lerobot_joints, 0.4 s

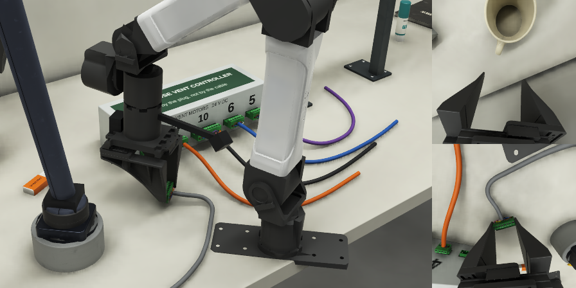R joints 67 -3 130 53 87 -12, 137 -119 25, -4 3 -100, -98 18 5, 42. L joints 10 3 99 77 88 14, 301 239 129, 0 -4 -100, -6 100 -4, 75. Camera -773 -281 681, 85 8 -53, 12 -99 3
{"right_j1.pos": 67.1, "right_j2.pos": -3.1, "right_j3.pos": 129.9, "right_j4.pos": 52.6, "right_j5.pos": 87.0, "right_j6.pos": -12.2, "right_grip.pos": 56, "left_j1.pos": 10.3, "left_j2.pos": 3.4, "left_j3.pos": 99.3, "left_j4.pos": 76.7, "left_j5.pos": 87.9, "left_j6.pos": 13.6, "left_grip.pos": 100}

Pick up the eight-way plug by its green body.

{"right_j1.pos": 73.3, "right_j2.pos": -1.0, "right_j3.pos": 128.5, "right_j4.pos": 52.6, "right_j5.pos": 87.6, "right_j6.pos": -30.6, "right_grip.pos": 42, "left_j1.pos": 10.3, "left_j2.pos": 3.4, "left_j3.pos": 99.3, "left_j4.pos": 76.7, "left_j5.pos": 87.9, "left_j6.pos": 13.6, "left_grip.pos": 100}
